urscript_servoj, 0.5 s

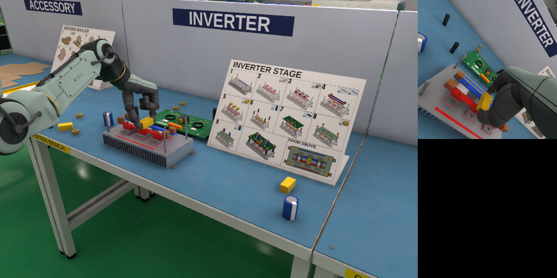R joints -16 4 101 -20 -72 14, 593 87 100, 0 -19 -98, 100 -1 0, 26, tips 19 24 149, 19 86 150, 8 54 76, -14 52 67. Torso joints 763. Base. Camera -74 -586 517, 74 48 -46, 54 -84 0
servoj([-0.2847, 0.0725, 1.7672, -0.3474, -1.2602, 0.2386])
rq_move(196)
set_thumb([0.019, 0.024, 0.149])
set_index([0.019, 0.086, 0.150])
set_middle([0.008, 0.054, 0.076])
set_ring([-0.014, 0.052, 0.067])
set_torso([0.763])
set_base([0.000, 0.000, 0.0000])

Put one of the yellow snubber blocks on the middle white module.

servoj([-0.2845, 0.0708, 1.7622, -0.3480, -1.2529, 0.2413])
rq_move(192)
set_thumb([0.019, 0.022, 0.149])
set_index([0.019, 0.088, 0.150])
set_middle([0.008, 0.053, 0.076])
set_ring([-0.013, 0.051, 0.068])
set_base([0.000, 0.000, 0.0001])
